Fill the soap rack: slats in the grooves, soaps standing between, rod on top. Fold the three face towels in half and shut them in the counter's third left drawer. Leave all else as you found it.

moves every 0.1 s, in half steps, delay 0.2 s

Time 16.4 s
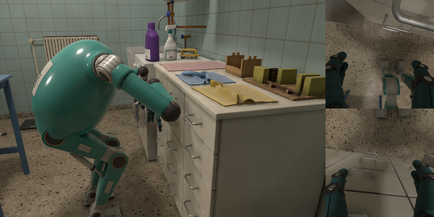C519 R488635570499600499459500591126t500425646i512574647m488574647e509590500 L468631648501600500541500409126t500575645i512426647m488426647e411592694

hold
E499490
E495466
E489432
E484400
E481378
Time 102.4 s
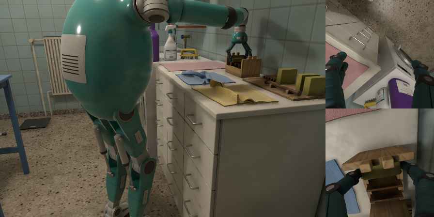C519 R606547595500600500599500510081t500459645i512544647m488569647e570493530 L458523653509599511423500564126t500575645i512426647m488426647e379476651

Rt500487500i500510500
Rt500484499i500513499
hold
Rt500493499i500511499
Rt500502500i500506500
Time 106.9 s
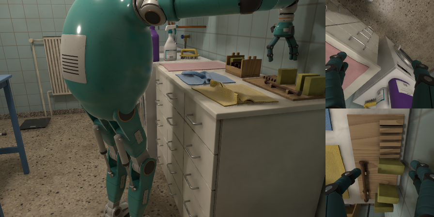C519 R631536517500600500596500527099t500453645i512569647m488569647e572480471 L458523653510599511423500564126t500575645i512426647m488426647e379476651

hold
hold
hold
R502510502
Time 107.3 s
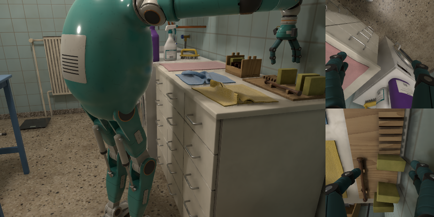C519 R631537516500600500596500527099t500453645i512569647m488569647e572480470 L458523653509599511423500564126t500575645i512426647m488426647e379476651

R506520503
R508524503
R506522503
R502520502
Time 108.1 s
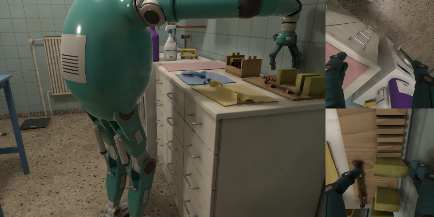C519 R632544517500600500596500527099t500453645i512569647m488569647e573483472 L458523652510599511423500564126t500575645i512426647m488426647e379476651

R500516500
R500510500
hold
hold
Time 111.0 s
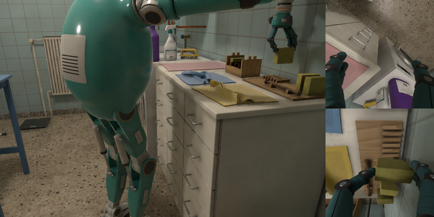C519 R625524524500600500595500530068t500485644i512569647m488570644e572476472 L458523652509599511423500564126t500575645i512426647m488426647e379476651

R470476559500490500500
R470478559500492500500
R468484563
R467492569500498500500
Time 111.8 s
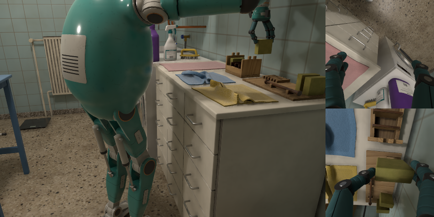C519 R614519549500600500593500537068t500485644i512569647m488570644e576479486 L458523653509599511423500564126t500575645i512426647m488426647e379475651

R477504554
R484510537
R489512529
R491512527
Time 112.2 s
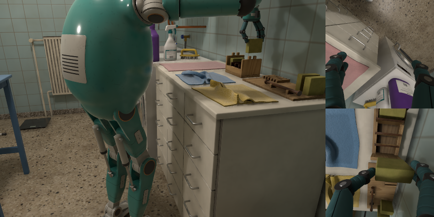C519 R608519563500600500593500537068t500485644i512569647m488570644e577481499 L458523653509599511423500564126t500575645i512426647m488426647e379475651

R494508518
hold
hold
hold
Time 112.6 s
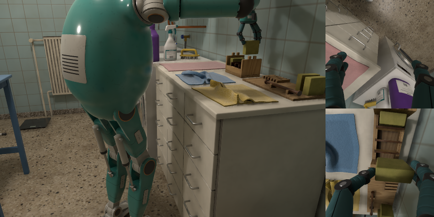C519 R606521567500600500593500537068t500485644i512569647m488570644e577482502 L458523653509599511423500564126t500575645i512426647m488426647e379475651

R500500500
Rt500495501i500505499
Rt500493502i500507498
Rt500492501i500507497
Rt500498499i500507497
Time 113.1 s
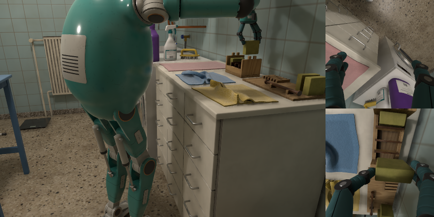C519 R606521567500600500593500537071t500481645i512572647m488568645e577482502 L458523653509599511423500564126t500575645i512426647m488426647e379475651

Rt500506497m500491501
Rt500513496m500492501
Rt500515496i500503499m500491501
hold
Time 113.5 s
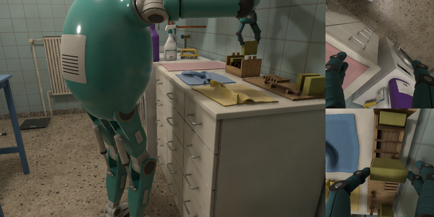C519 R606521567500600500593500537078t500475646i512579644m488561647e577482502 L458523652509599511423500564126t500575645i512426647m488426647e379475651

hold
Rt500510497i500502500m500486502
Rt500509497i500501500
hold
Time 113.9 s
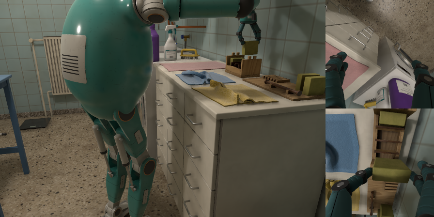C519 R606521567500600500593500537077t500479645i512583643m488565646e577482502 L458523652509599511423500564126t500575645i512426647m488426647e379475651

hold
R500510500
R500522500
R500528500500498500500
R500526500e501504492
R500526500
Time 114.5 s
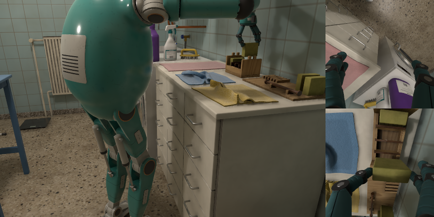C519 R607525567500600500593500537077t500479645i512582643m488565646e577484501 L458523652509599511423500564126t500575645i512426647m488426647e379475651

R502524500
R500526500
R500526500
R500526500
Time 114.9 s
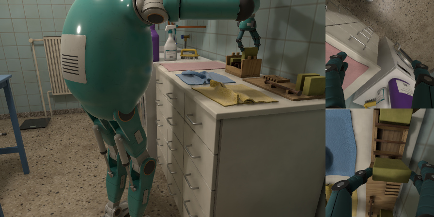C519 R607531567500600500593500538077t500479645i512582643m488565646e577486500 L458523652510599511423500564126t500575645i512426647m488426647e379476651

R500526500
R500526500
R500526500
R500524500
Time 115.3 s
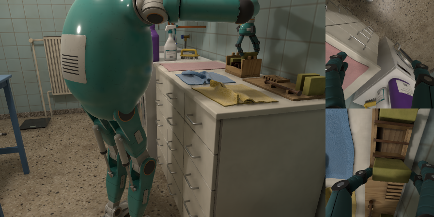C519 R607537567500600500593500538077t500479645i512582643m488565646e577488500 L458523652509599511423500564126t500575645i512426647m488426647e379476651

R500522500
R500522500
R500522500
R500518500
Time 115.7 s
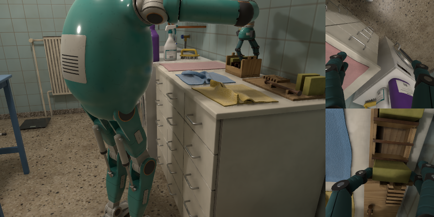C519 R607542567500600500593500538077t500479645i512582643m488565646e577491499 L458523653509599511423500564126t500575645i512426647m488426647e379476651

R500514500
R500514500
R500514500
hold
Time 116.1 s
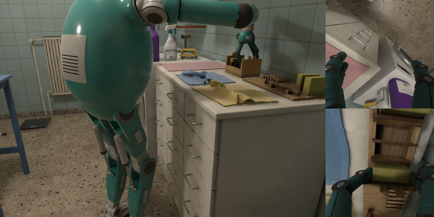C519 R607546567500600500593500538077t500479645i512582643m488565646e577492499 L458523652509599511423500564126t500575645i512426647m488426647e379476651

R500502500
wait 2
Rt500490500i500495502m500501501
Rm500499502
Ri500495502m500497503
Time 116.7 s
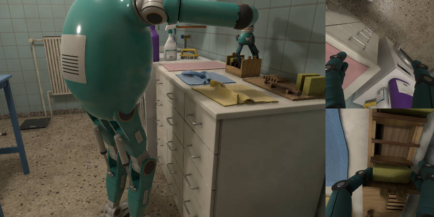C519 R607547567500600500593500538077t500479645i512582643m488565646e577493499 L458523652509599511423500564126t500575645i512426647m488426647e379476651

Rt500489499i500495501m500500501
R500500500t500494500i500496501m500505499
Rt500497500i500496501m500509497
Ri500495501m500507498
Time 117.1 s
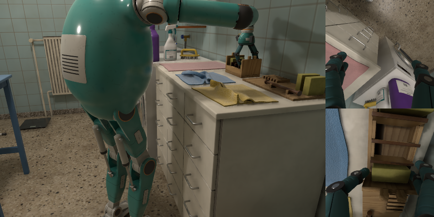C519 R607547567500600500593500538085t500469645i512577645m488565648e577493499 L458523652509599511423500564126t500575645i512426647m488426647e379476651

Ri500495501m500503499
Rt500502500m500499501
hold
hold
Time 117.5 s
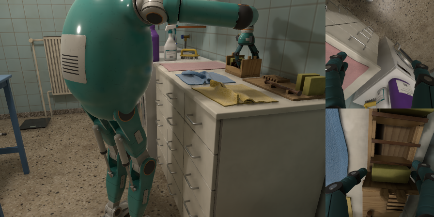C519 R607547567500600500593500538088t500466645i512570646m488572646e577493499 L458523652509599511423500564126t500575645i512426647m488426647e379476651

R500482500
R500462500
R500452500t500501499
R500454502
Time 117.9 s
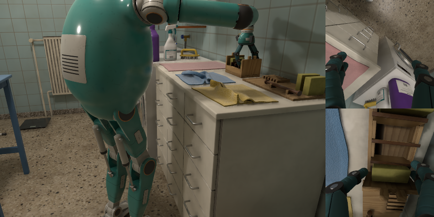C519 R607546567500600500593500538086t500467645i512570646m488571646e577493499 L458523652509599511423500564126t500575645i512426647m488426647e379476651

R500456500
R500458500
R500474500
R500490500
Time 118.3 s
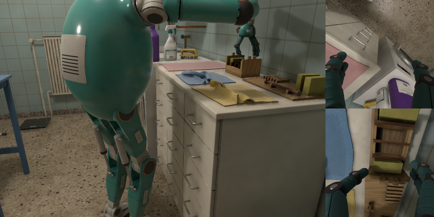C519 R607535567500600500593500538085t500469644i512570646m488571647e577488500 L458523653509599511423500564126t500575645i512426647m488426647e379476651

hold
hold
hold
R513490467500504500500
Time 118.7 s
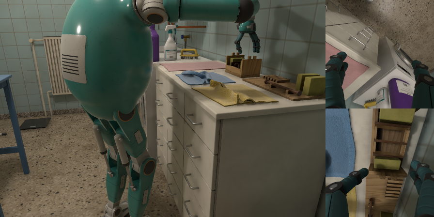C519 R607532567500600500593500538085t500469644i512570646m488571647e577487500 L458523652509599511423500564126t500575645i512426647m488426647e379476651

R529484432500508500500
R534488415500510500500
R532498415500510500500e494480433
R532502417500510500500e492478435
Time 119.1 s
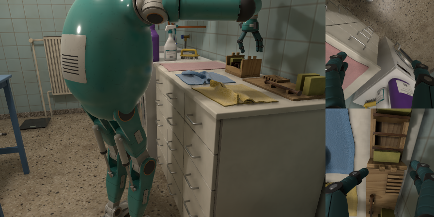C519 R609530561500600500594500535085t500469644i512570646m488571647e577486495 L458523653510599511423500564126t500575645i512426647m488426647e379476651

R534502417500510500500
R532504417500510502500
R532500417500510500500
R532502415500510500500
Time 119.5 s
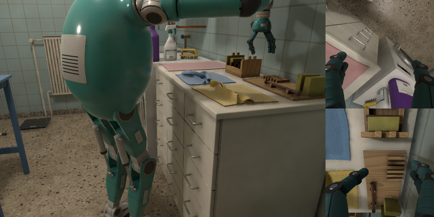C519 R616531542500600500596500528085t500469644i512570646m488571647e575482481 L458523653509599511423500564126t500575645i512426647m488426647e379476651

R532502417500512500500
R532502417500512500500
R534502417500510500500
R534502417500510500500
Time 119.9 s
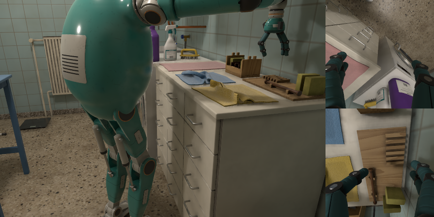C519 R623531524500600500598500520085t500469644i512570646m488571647e572478470 L458523652510599511423500564126t500575645i512426647m488426647e379476651

R532502417500510500500
R532502417498512500500
R532504419498510500500
R527512432500506500500
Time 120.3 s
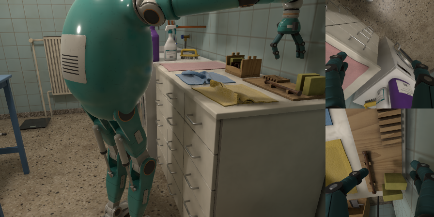C519 R630531507500600501599500513085t500469644i512570646m488571647e569474463 L458523652510599511423500564126t500575645i512426647m488426647e379476651

R521522448
R520528456
R518526462
R510516475
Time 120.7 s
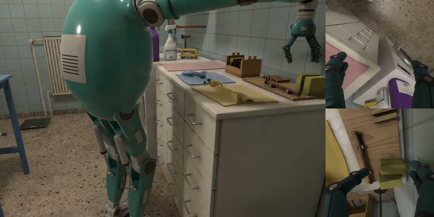C519 R636534491500600501600500508085t500469644i512570646m488571647e568475461 L458523652510599511423500564126t500575645i512426647m488426647e379476651

hold
R500500500
hold
hold
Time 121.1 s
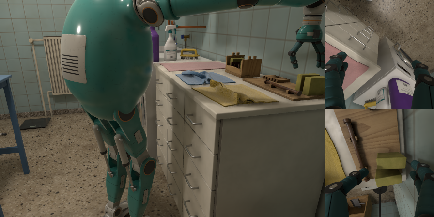C519 R638537486500600501600500508085t500469644i512570646m488571647e568476461 L458523653510599511423500564126t500575645i512426647m488426647e379476651

R504510502
R506518503498502500500
R508524503
R508522503500504500500
R504520502
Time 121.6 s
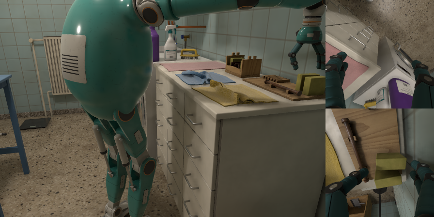C519 R638539487500600500600500507085t500469644i512570646m488571647e568477461 L458523652509599511423500564126t500575645i512426647m488426647e379476651

R500518502
R500516500
R500516500
R500516500
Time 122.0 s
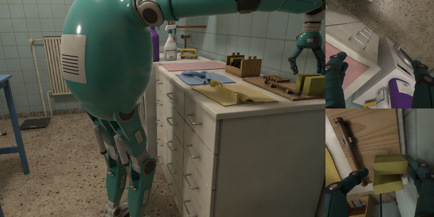C519 R639544487500600500600500505085t500469644i512570646m488571647e569480463 L458523652509599511423500564126t500575645i512426647m488426647e379476651

R500514500
R500510500
hold
R500500500
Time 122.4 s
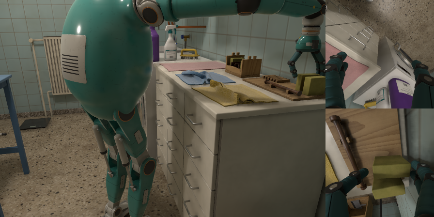C519 R639547487500600500600500505085t500469644i512570646m488571647e569481463 L458523652509599511423500564126t500575645i512426647m488426647e379476651

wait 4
R500498500
hold
hold
hold
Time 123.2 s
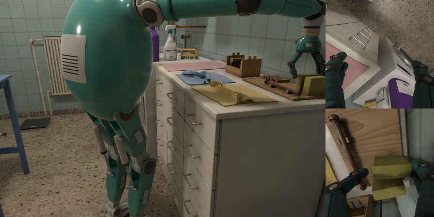C519 R639547487500600500600500505085t500469644i512570646m488571647e569481463 L458523652509599511423500564126t500575645i512426647m488426647e379476651

Rt500509501i500496500m500497500
hold
Rt500510500i500496500m500497500
Rt500509499i500495500m500496500
Rt500508499i500494501m500496500
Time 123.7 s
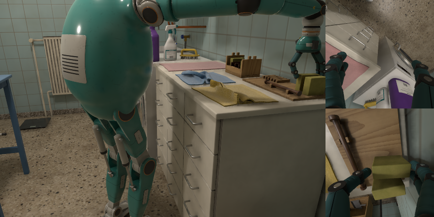C519 R639547487500600500600500505075t500476645i512566646m488568647e569481463 L458523652509599511423500564126t500575645i512426647m488426647e379476651

Rt500513497i500493501m500496500
Rt500514496m500495500
Rt500515495m500493501
Rt500515495
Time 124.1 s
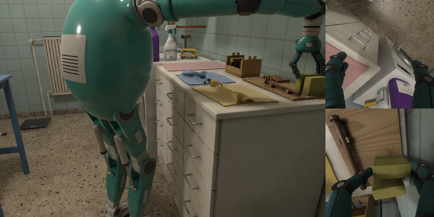C519 R639547487500600500600500505070t500480645i512567646m488567646e569481463 L458523652509599511423500564126t500575645i512426647m488426647e379476651

hold
hold
R500488500
R500478500
R500470500
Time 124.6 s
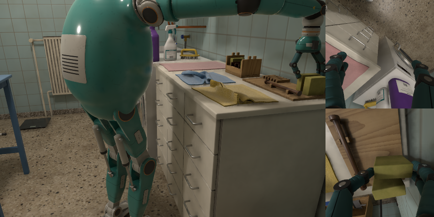C519 R639547487500600500600500505069t500483645i512569645m488569645e569481463 L458523652509599511423500564126t500575645i512426647m488426647e379476651

R496468504
R488454519
R480442536e492466495
R476436546
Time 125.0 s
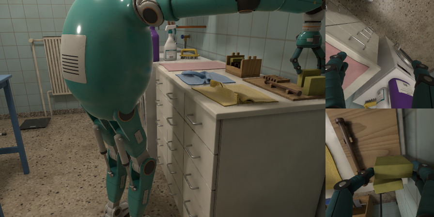C519 R639542487500600500600500505069t500483645i512569645m488569645e569479462 L458523652509599511423500564126t500575645i512426647m488426647e379476651

R475438550
R472450562500496500500
R469468575500490500500
R466478583502488500500
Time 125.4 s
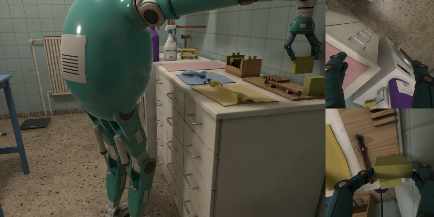C519 R634528498500600500600500506069t500483645i512569645m488569645e568472463 L458523653509599511423500564126t500575645i512426647m488426647e379476651

R466478585502490500500
R466478583500490500500
R466478581500488500500
R466478583500488500500
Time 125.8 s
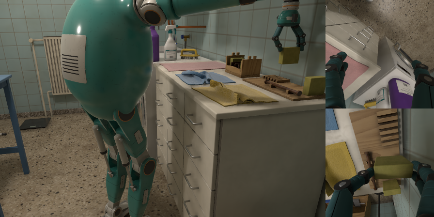C519 R627523513500600500599500513069t500483645i512569645m488569645e570473466 L458523652509599511423500564126t500575645i512426647m488426647e379476651

R466478583500490500500
R468486581
R470494580e513508551
R472498580
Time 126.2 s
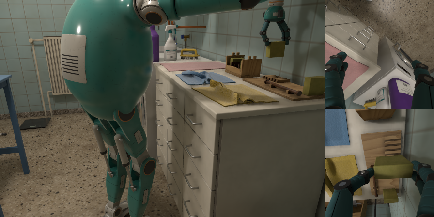C519 R620519531500600500598500521069t500483645i512569645m488569645e574476475 L458523652509599511423500564126t500575645i512426647m488426647e379476651

R472496580
R472498580
R470498580
R470498580e502500562
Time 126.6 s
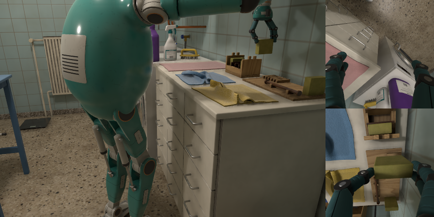C519 R615518548500600500598500521069t500483645i512569645m488569645e576479487 L458523652509599511423500564126t500575645i512426647m488426647e379476651

R472498580e498488562
R472496580e496490564
R472500580e494498568
R472514582
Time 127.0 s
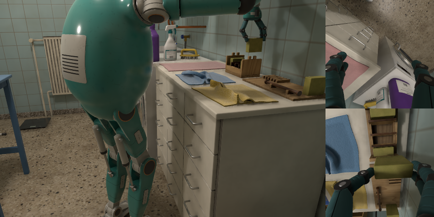C519 R609518565500600500598500521069t500483645i512569645m488569645e577479501 L458523652509599511423500564126t500575645i512426647m488426647e379475651

R474524580
R483532553
R494534522
R500536504
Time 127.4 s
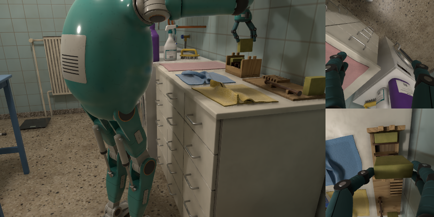C519 R603520582500600500598500521069t500483645i512569645m488569645e575480516 L458523653509599511423500564126t500575645i512426647m488426647e379476651

R500532502
R500520502
hold
hold
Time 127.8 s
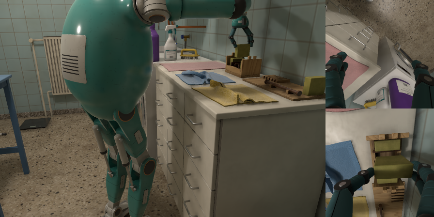C519 R602528586500600500598500521069t500483645i512569645m488569645e575484518 L458523652509599511423500564126t500575645i512426647m488426647e379476651

R500498500
R500500500
R498512500500498500500
R496522500
R496528500500498500500
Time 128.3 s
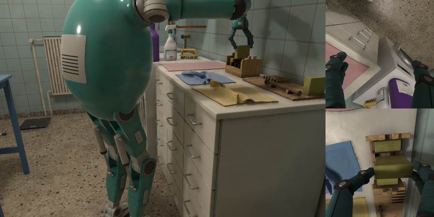C519 R602529586500600500598500521069t500483645i512569645m488569645e575484518 L458523652509599511423500564126t500575645i512426647m488426647e379475651

R498528500
R498526500500498500500
R498524500
R500522500
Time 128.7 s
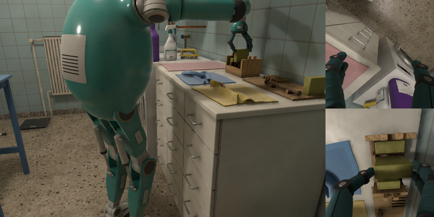C519 R602534586500600500597500522069t500483645i512569645m488569645e575487517 L458523652509599511423500564126t500575645i512426647m488426647e379476651

R500522500
R500522500
R500522500
R502518500
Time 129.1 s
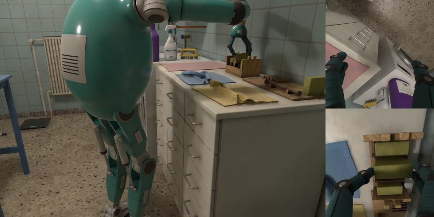C519 R601539586500600500597500523069t500483645i512569645m488569645e575489517 L458523652509599511423500564126t500575645i512426647m488426647e379476651

R502514500
R500512500
R498510500
R498510500
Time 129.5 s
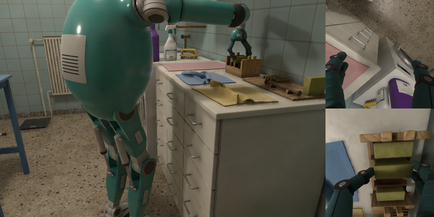C519 R602544586500600500597500523069t500483645i512569645m488569645e575492517 L458523652509599511423500564126t500575645i512426647m488426647e379476651

R500510500
R500508500
hold
hold
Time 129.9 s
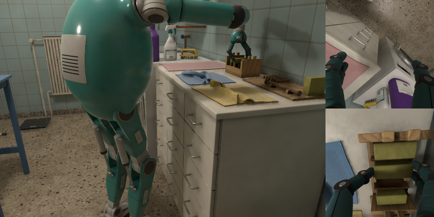C519 R602546586500600500597500523069t500483645i512569645m488569645e574493517 L458523652509599511423500564126t500575645i512426647m488426647e379476651

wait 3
R500502500
hold
hold
Rt500490500i500500502m500501501
Rt500491499i500496503m500498502
Rt500492499m500496503
Rt500490499i500496502m500500501
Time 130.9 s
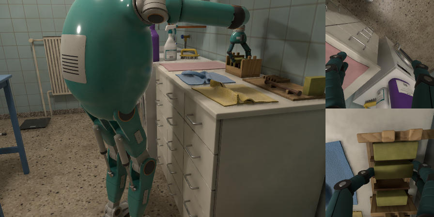C519 R602547586500600500597500523070t500483645i512570645m488570645e574493517 L458523652509599511423500564126t500575645i512426647m488426647e379476651

Rt500490501i500499502m500503500
Rt500492501i500502500m500507498
Rt500496501i500505499m500505499
Rt500499500i500510496m500502499
